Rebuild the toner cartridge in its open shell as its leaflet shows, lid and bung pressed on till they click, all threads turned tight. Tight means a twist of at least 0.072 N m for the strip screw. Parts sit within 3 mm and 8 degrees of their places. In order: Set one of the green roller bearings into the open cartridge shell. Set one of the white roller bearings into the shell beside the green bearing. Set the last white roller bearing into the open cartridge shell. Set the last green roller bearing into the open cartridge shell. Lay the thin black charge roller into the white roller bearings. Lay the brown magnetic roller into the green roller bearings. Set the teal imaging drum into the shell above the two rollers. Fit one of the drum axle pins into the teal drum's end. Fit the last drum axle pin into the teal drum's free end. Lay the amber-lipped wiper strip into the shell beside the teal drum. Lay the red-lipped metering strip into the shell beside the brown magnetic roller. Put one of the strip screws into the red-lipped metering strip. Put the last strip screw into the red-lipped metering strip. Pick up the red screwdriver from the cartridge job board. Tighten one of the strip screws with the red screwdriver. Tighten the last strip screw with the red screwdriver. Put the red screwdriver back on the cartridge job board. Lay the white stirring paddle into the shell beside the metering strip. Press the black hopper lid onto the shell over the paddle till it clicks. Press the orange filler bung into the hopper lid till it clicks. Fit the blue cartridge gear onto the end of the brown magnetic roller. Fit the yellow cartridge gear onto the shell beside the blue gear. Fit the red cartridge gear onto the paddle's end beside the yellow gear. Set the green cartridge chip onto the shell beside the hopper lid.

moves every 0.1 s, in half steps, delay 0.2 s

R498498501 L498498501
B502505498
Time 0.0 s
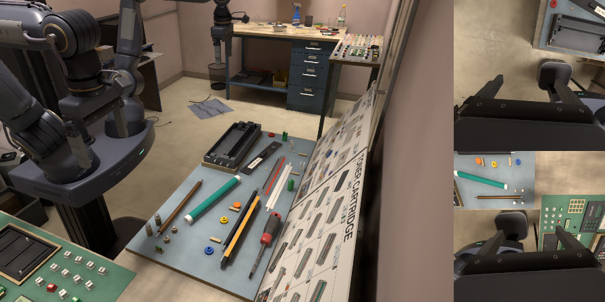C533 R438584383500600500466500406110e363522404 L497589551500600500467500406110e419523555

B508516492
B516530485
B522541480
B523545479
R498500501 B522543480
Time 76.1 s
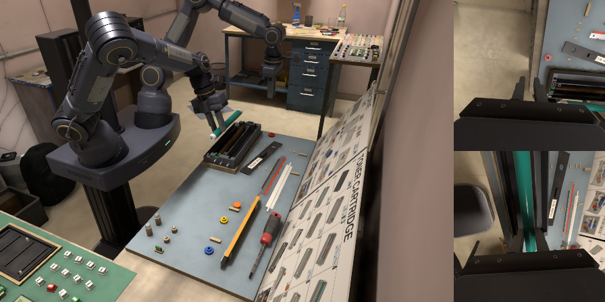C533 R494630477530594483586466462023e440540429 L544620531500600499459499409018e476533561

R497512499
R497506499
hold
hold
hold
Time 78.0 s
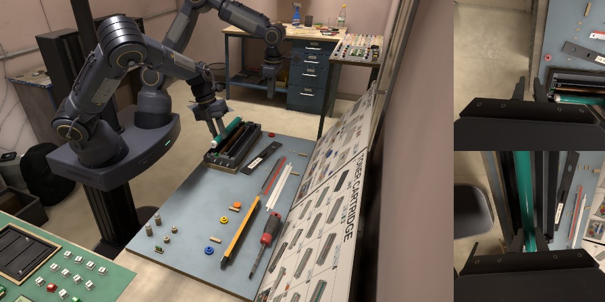C533 R494636478531594484586465462023e441541430 L544620531500600499459499409018e476533561

R498516501
R498512501
R498510501
R498514501504498498500
R497518499
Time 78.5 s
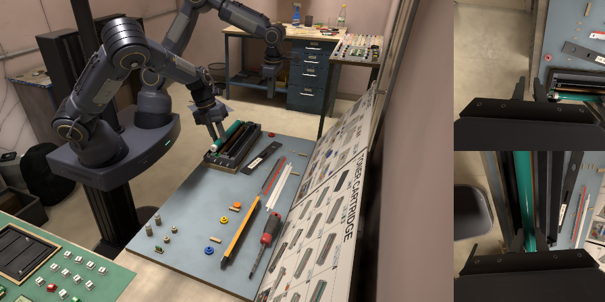C533 R494640478531594484586465462023e443543431 L544620531500600499459499409018e476533561

R497516497504500498500
R497510499
R497504499
hold
hold
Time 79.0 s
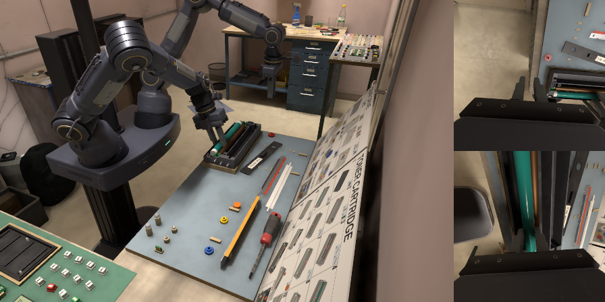C533 R494644478531594486586466461023e444544430 L544620531500600499459499409018e476533561

hold
R497498499499500498510
R499498498499500498506
hold
hold
hold
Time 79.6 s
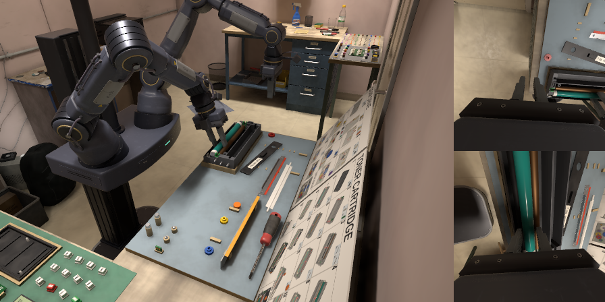C533 R494644478532594486585465462028e444544430 L544620531500600499459499409018e476533561

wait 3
R496494500
R492486501502500499497
R486472498501502502500
R478462484500504504500
R461464452503514516500e464484457
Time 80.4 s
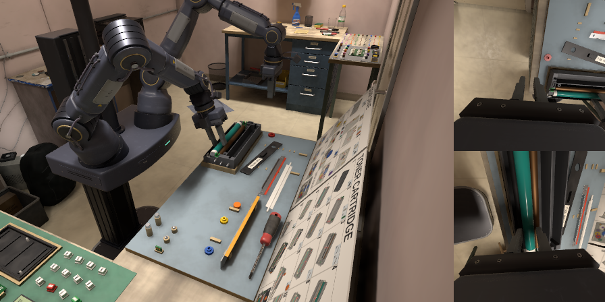C533 R493641478532594486585465461029e442542430 L544620531500600499459499409018e476533561

R448472416503526527500e456490441
R440480389500534535500e448492437
R435484378498536536500e449494444
R436488373496536537500e451496449
R436492375494534536500e460500459
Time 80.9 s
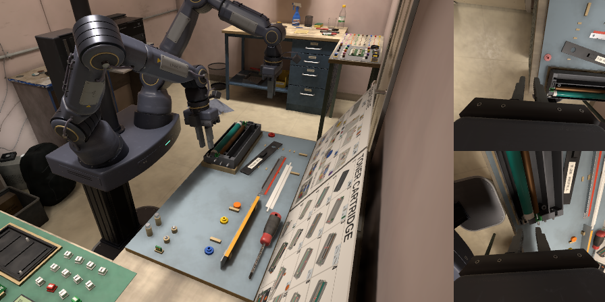C533 R480634456505598483579486441026e429538416 L544620531500600499459499409018e476533561

R437496372489534535500e467504464
R440498373487534534500
R439502372485534535500
R439504372482534534500
R443508381480532533500
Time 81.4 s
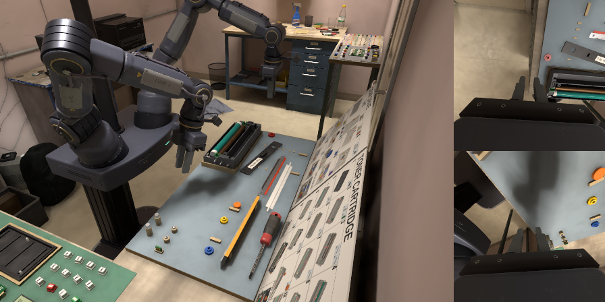C533 R462633419464591479556503417026e420539407 L543620531500600499459499409018e476533561

R451512393479530531500
R462516418481524526500e525534478
R473516444485516520500
R484518470490508513500
R493518488
